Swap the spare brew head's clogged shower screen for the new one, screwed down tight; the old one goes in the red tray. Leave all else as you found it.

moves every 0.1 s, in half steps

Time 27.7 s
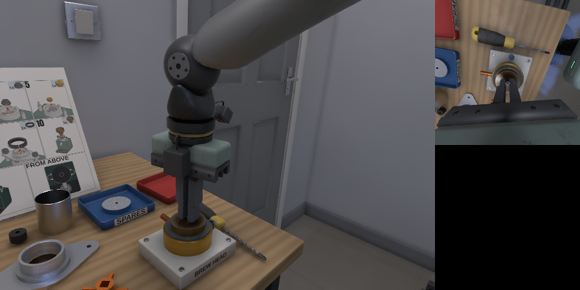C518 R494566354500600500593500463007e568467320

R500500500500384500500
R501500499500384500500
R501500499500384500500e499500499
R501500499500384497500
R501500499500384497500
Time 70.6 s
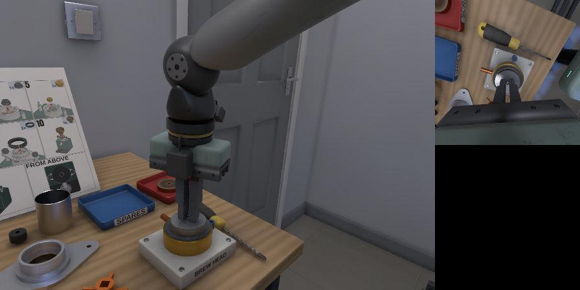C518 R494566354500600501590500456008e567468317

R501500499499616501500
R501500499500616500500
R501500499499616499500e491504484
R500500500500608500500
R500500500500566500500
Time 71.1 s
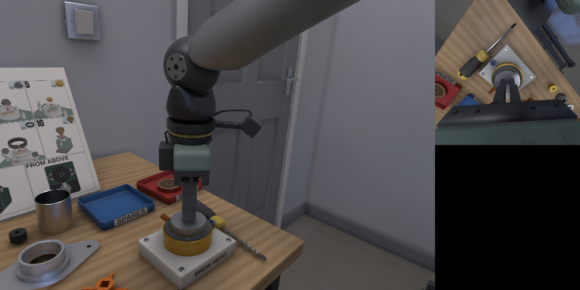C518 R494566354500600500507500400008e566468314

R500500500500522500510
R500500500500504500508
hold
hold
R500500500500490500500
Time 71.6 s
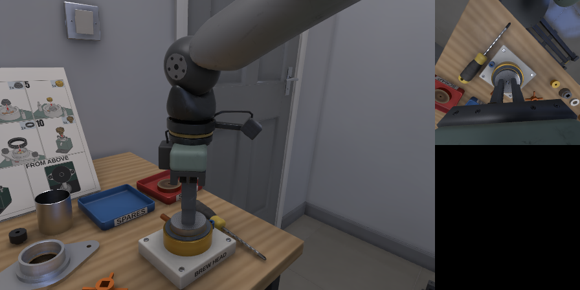C518 R494566354500600500504500400016e566468314

R500500500500448500500
R500500500500406500500
R500500500500388500500
R500500500500386500500
R500500500500384500500
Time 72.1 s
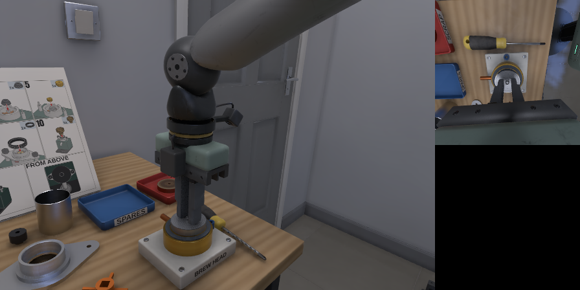C518 R494566354500600500582500443016e567468317

R500500500500384500500
R500500500500384500500
R500500500500384500500
R500500500500384500500
R500500500500384500500
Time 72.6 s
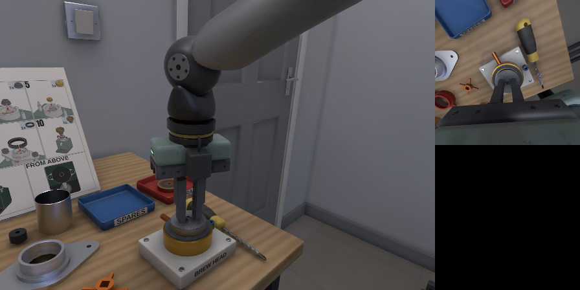C518 R494566354500600500587500550016e568468319

R500500500500386500500
R500500500501384499500
R500500500501384499500
R500500500500386500500
R500500500500384500500
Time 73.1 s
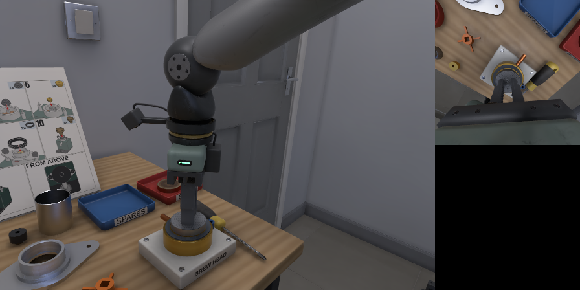C518 R494566354500600500494500600016e569467321

R500500500500384500500
R500500500500384500500e499500499
R500500500500384500500
R499500499500384500500
R501500501500384500500
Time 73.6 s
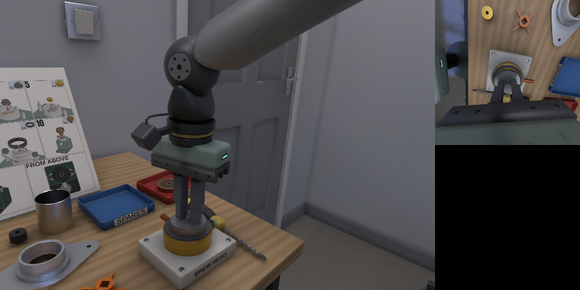C518 R494566354500600500412500548016e569467322

R500500500501384499500
R500500500501384499500
R500500500500384500500
R500500500500392500500
R500500500500434500500
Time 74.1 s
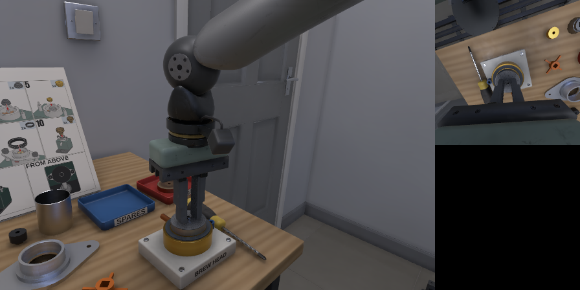C518 R494566354500600501421501439016e570467324

hold
hold
hold
R500500500500500500484
hold
hold
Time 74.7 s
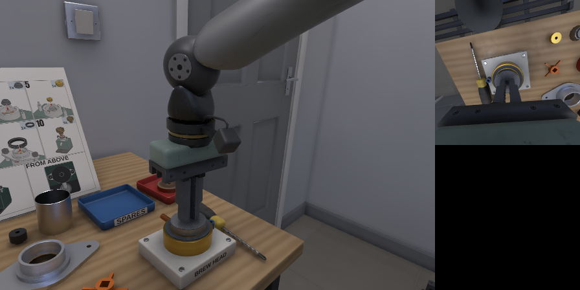C518 R494566354500600500423500436008e570467324

hold
R500500500500528500500
R500500500500574500500
R500500500500604500500
R500500500500614500500
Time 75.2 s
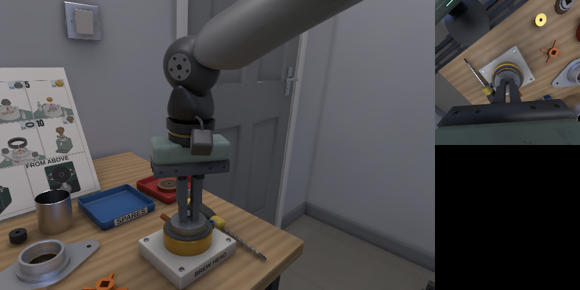C518 R494566354500600500402500479007e570467324

R500500500500616500500
R500500500500616500500
R500500500500616500500
R501500501500616500500
R501500501500616500500e495500488
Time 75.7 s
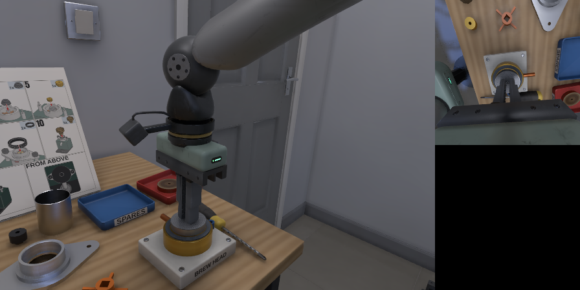C518 R494566354500600500439500579007e569467322

R503500500500616500500
R501500499500616500500
R501500499500616500500
R501500499500616500500
R501500499500616500500
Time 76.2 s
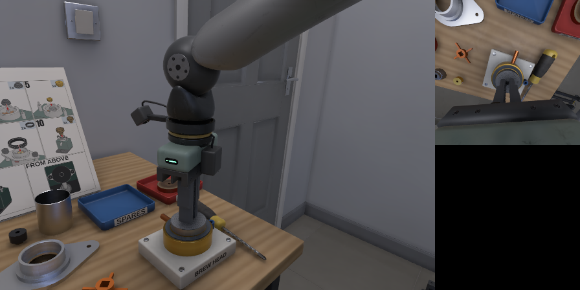C518 R494566354500600501534500594007e568467320

R501500499499616499500
R501500499499616499500
R501500499500614500500
R501500499500616500500
R501500499500616500500
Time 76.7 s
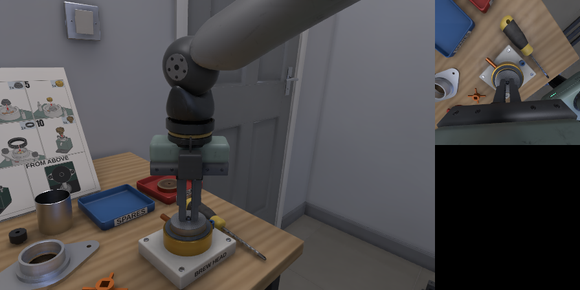C518 R494566354500600500600500499007e567468318

R501500499500616500500e496502486
R501500499500616500500
R501500499500616500500
R501500499500616500500
R500500500500616500500
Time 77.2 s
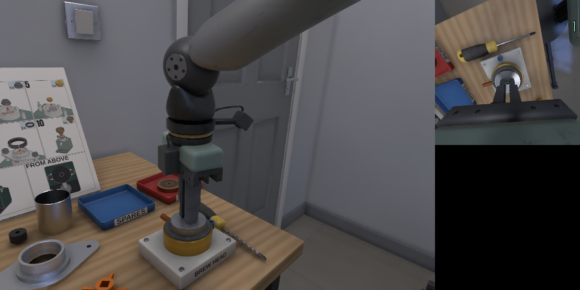C518 R494566354500600500542500409007e566468316

R500500500500588500500
R500500500500540500500
R500500500501510501510
R500500500501502501508
R500500500500500500500
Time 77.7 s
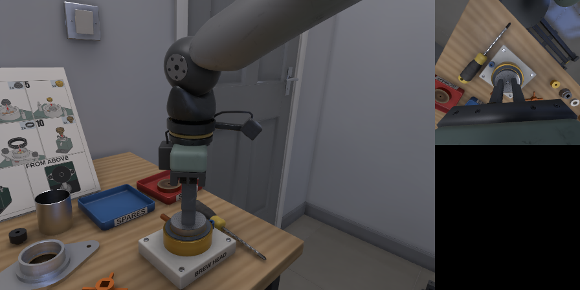C518 R494566354500600500503500400016e566468315

hold
R500500500500472500500
R500500500500426500500
R500500500500394500500
R500500500500384500500
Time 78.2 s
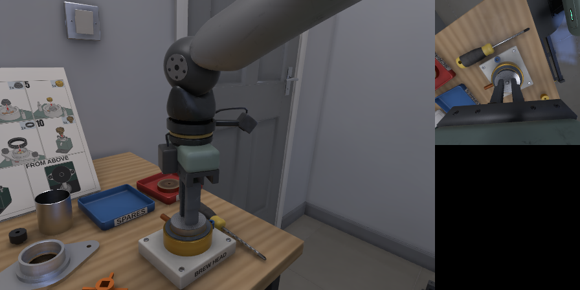C518 R494566354500600500540500408015e567468316

R500500500500384500500
R500500500500386500500
R500500500500384500500
R500500500500384500500
R500500500500384500500
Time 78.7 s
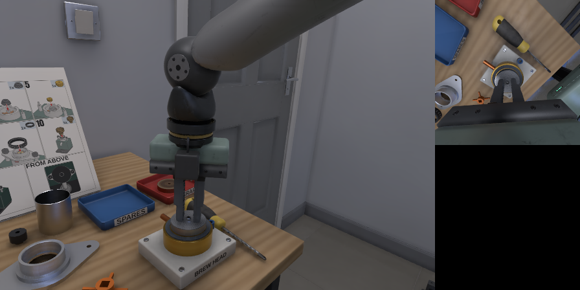C518 R494566354500600500600500507015e568468319

R500500500500384500500
R500500500501384499500e497500500
R500500500501384499500
R500500500500384500500
R500500503500386500500
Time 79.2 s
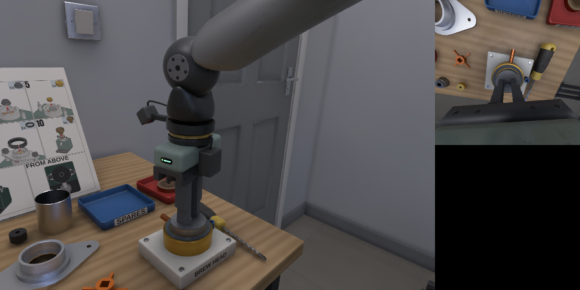C518 R494566354500600500537500593015e568467320

R500500500500384500500
R500500500500384500500
R500500500500384500500
R500500500501384499500
R500500500501384499500
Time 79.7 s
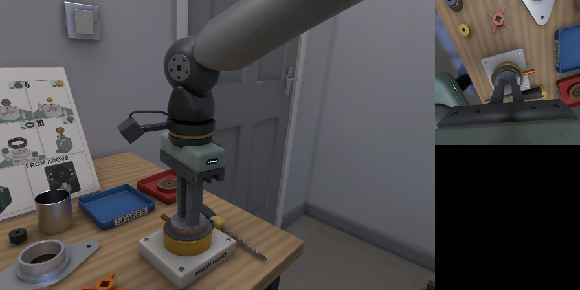C518 R494566354500600500433500574015e569467322

R500500500500386500500
R500500500500386500500
R500500500500384500500
R500500500500384500500
R500500500500384500500
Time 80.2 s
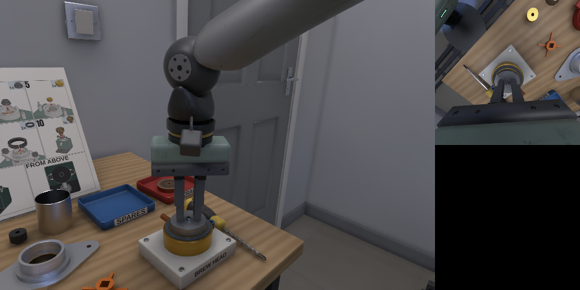C518 R494566354500600500404500472015e570467324

R500500500500410500500
R500500500500458500500
hold
hold
R500500500500500500484
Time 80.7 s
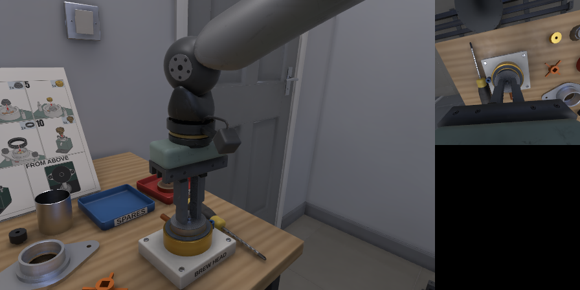C518 R494566354500600500423500436015e570467325

hold
hold
hold
R500500500500508500500
R500500500500548500500
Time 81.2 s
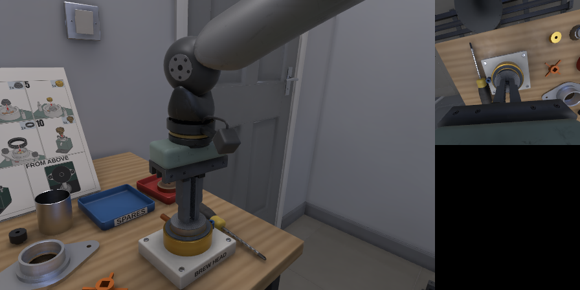C518 R494566354500600500422500438007e570467325

R500500500500592500500e494500489
R500500500500610500500
R500500500500610500500
R500500500500612500500
R500500500500612500500
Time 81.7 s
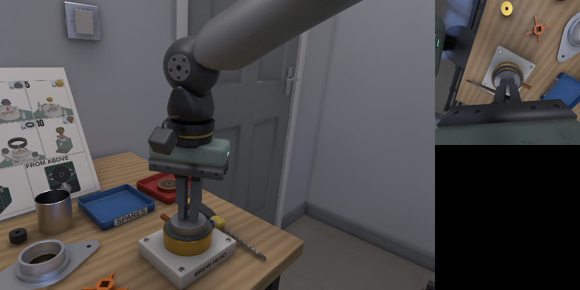C518 R494566354500600500405500531007e569467323

R500500500500612500500
R501500499500612500500
R501500499500612500500
R501500499500612500500
R501500499500612500500
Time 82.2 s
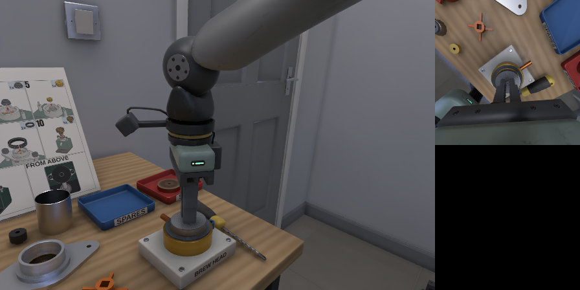C518 R494566354500600500483500599007e569467321

R501500499500612500500
R501500499500612500500
R501500499500612500500
R501500499500612500500e495502488
R501500499500612500500
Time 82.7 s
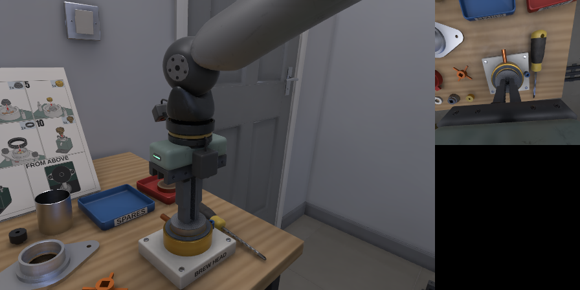C518 R494566354500600500579500561007e568468319

R501500499500612500500
R501500499499612501500
R501500499500612500500
R501500499500612500500
R500500500500612500500
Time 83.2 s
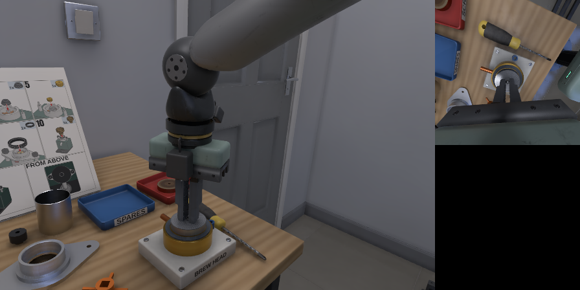C518 R494566354500600500595500468007e567468317

R501500501500604500500
R501500501500564500500
hold
R501500499500504500500
hold
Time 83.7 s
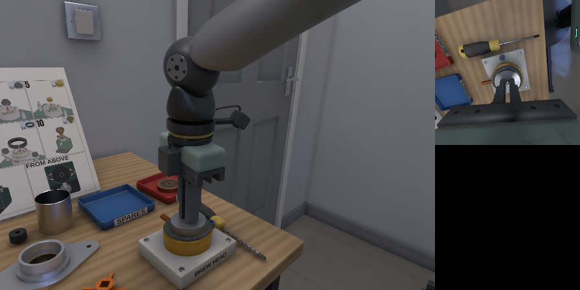C518 R494566354500600500560500420008e567468316

hold
R500500500500498500510
R500500500500498500508
R500496500499498499528
R500472503497494500500
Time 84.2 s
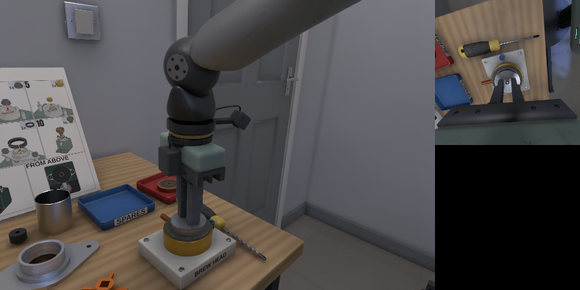C518 R494566354500600500560500420016e567468317

R501452508494484500500
R501462520486462501500
R502484531477440501500
R502498537472430502500e453516523
R504502535472428502500e444522528
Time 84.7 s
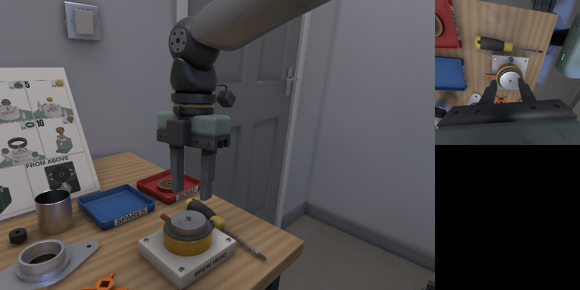C518 R495558360502599484588490453046e563469321

R505506537473428503500
R507504538473430503500
R505504539472430502500
R508506539472428502500
R508506539473428503500
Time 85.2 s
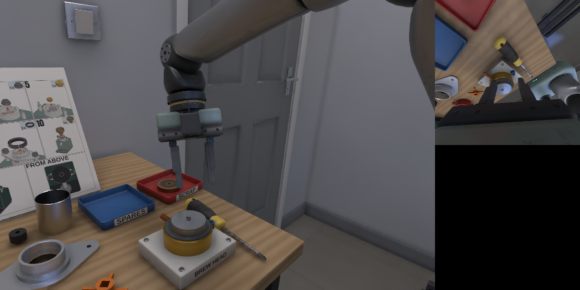C518 R496560371518592465597489522046e548477333

R508508539472430502500
R508522536470438498500
R508538531470448495500
R505546515475470492500
R504544504484490488500
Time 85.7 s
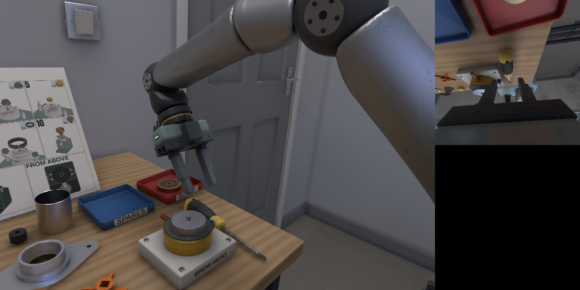C518 R498567379541580456573500568046e536490346

R504528498491498492500
hold
hold
hold
hold
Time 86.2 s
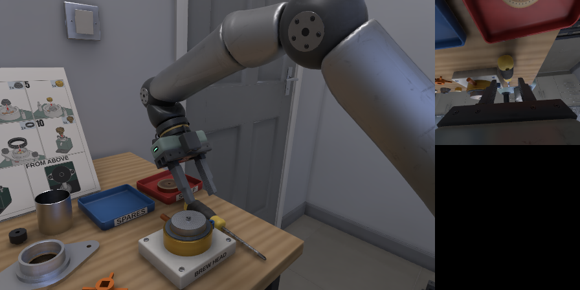C518 R499571379544576453572500569046e534493348

R497516500494500492500
R496534502488500487500
R493538505491500492500
R496530504
R496524504500500500500
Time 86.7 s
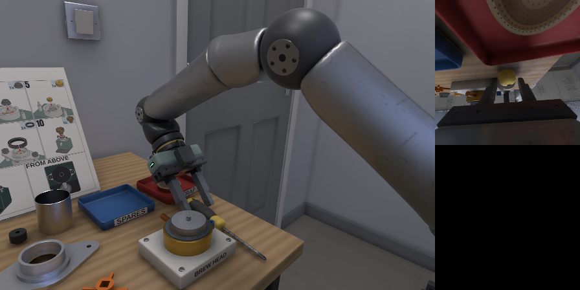C518 R498578380549571449572500569046e529500352

R497518503
hold
R500502500
R500500500500500500460
R500500500500500500460
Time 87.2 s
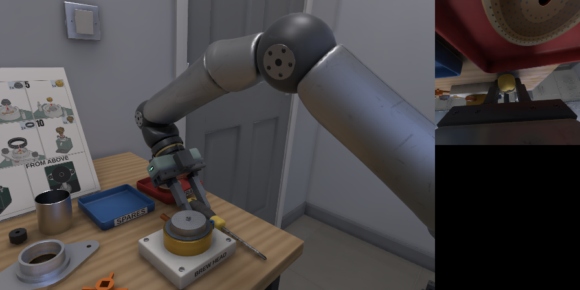C518 R497580380549571449572500569033e528502352

R500500500500500500467
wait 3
R501472499507500507500
R501442499515500516500e533442463
R504418496521500521500e549426450
R505410494525500523500
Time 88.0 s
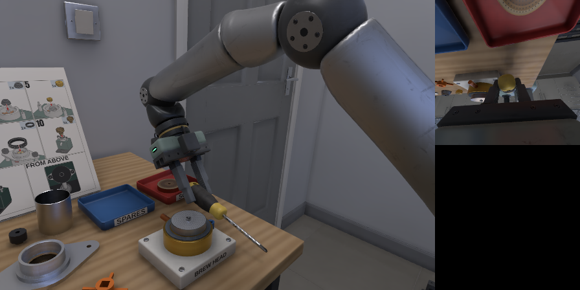C518 R498572380543578455572500569032e535491346

R509406490527500524500
R511406488527500524500
R509408484527500527500
R507408480529500528500
R504408477533500529500
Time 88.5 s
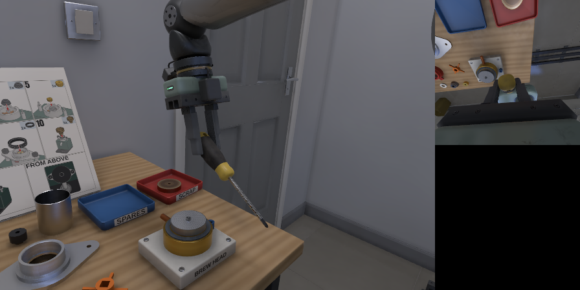C518 R500543376518597481572500569032e559472330

R497412473537500533500
R489422467539502537500
R482432463541502539500
R480444459541502539500
R480452456541502539500
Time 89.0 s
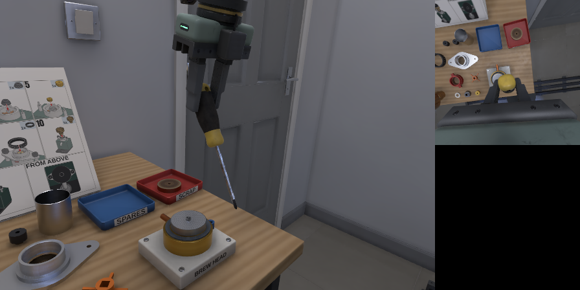C518 R497523366482596520574500568032e590464319

R484462454542502537500
R486474456539504534500
R488492462529502528500
R491510474520500520500
R496524486512500511500
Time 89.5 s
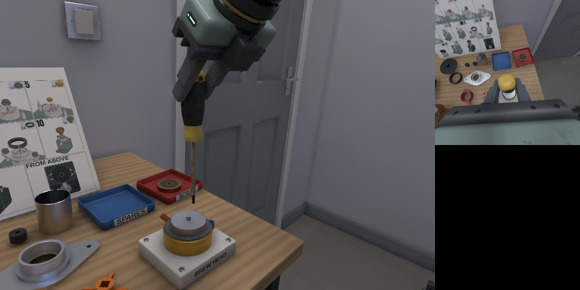C518 R493518356457576548575500566032e608465315

R500530494504500504500
R500520500
hold
hold
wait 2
R500502500
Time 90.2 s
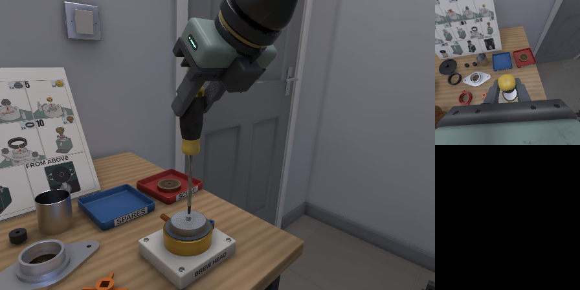C518 R493522355456575550575500566032e608465314

R500504500
R500506500
R500508500
R501510499
R501510499
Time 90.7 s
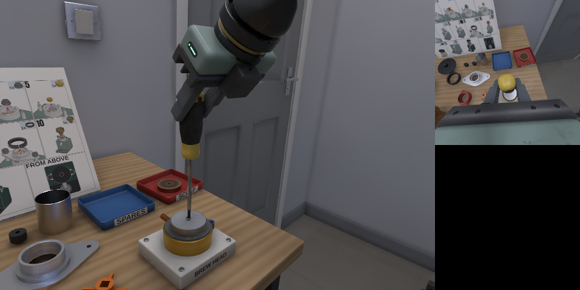C518 R493524355455574550575500566032e608465314

R500508500
hold
hold
hold
R500508503500516500500
R501508501500532500500
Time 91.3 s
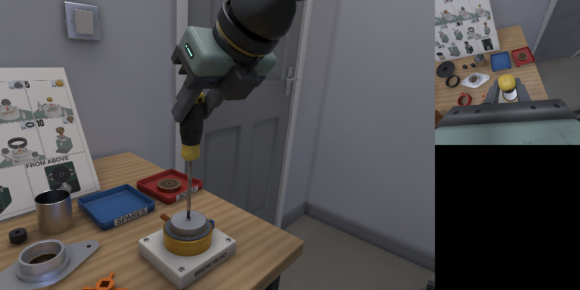C518 R493524355459574554580501560032e607464314

R500510503500538497500
R500510503499538499500
R502508504499538499500
R503506503500538500500
R501506501500538500500
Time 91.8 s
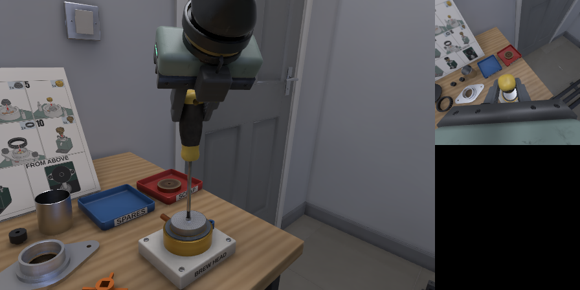C518 R494524355481574564596500528032e595464314

R501506501500538500500
R503506503500538500500
R503506503500536500500
R500506503500522500500
R500506503500508500500
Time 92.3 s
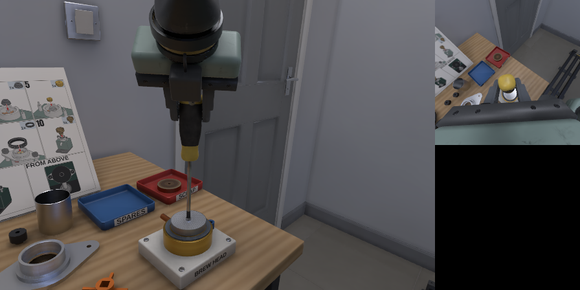C518 R494524355499574567600500502032e584464316

hold
hold
R501508501500518500500
R501508501500534500500
R501508501499538499500
R501506501500538500500
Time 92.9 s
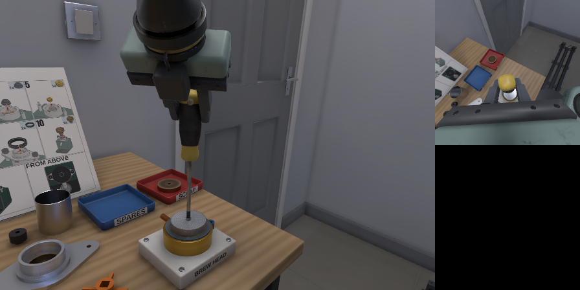C518 R494524355511574566599500483032e577465317

R501506501500540500500
R501506501500540500500
R504506501500540500500
R504506501500540500500
R503506500500540500500
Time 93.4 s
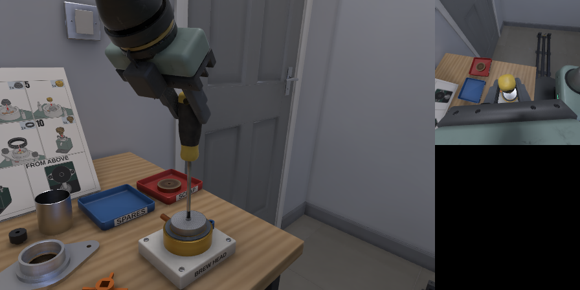C518 R495524355533574558587500450032e565468319

R503506500500538500500
R501506501500526500500
hold
hold
R501504501500494500500
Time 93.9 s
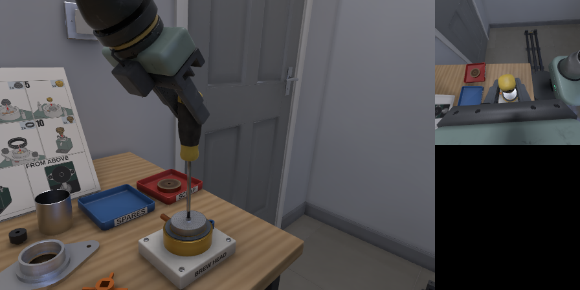C518 R495524355542574552577500436032e560470320

R501498501500486500500
R501490501500488500500
R501478501
R503464505496496499500
R509456514490488499500
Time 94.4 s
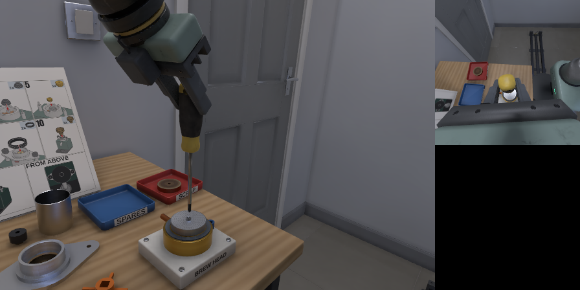C518 R495520355538575554582499443032e563469319

R517472529480474498500
R524496540470460498500
R524510545464454498500
R521516543464454498500
R517522539464452498500
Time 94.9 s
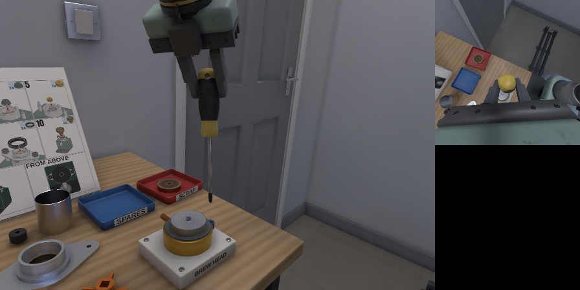C518 R500518364524587544596487473032e576465321

R512524535464452498500
R508526531464452498500
R506530527464452498500
R504532522464454498500
R501534517463454497500
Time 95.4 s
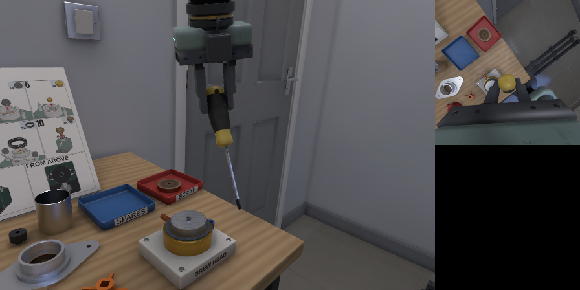C518 R503526374510598516595486528032e578465324

R497542513463454494500
R494552510460458491500
R489568509455464487500
R487580512456470483500
R484588512459478480500e409552566
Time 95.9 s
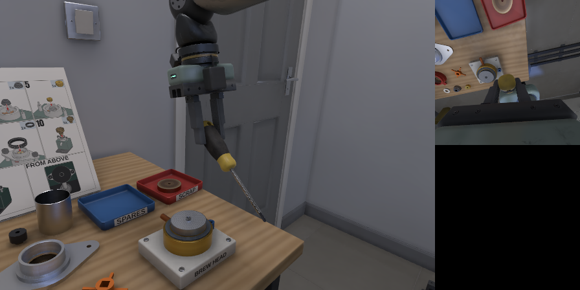C518 R501543377520596481576497565032e563472338

R484592512463488475500
R486594509467496474500
R491594510470500473500
R493586507474500475500
R496576504477500477500
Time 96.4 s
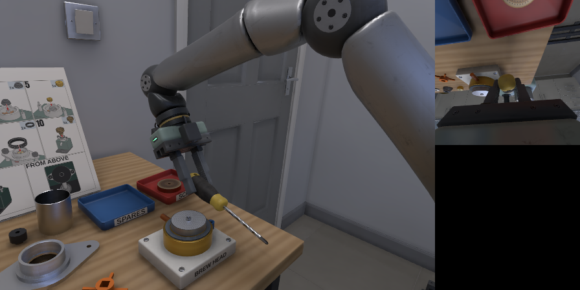C518 R498569380543578455572500569032e540492355

R499554501485500487500
R499534501493500493500
R500522500
R500522500499500499500
R501512499
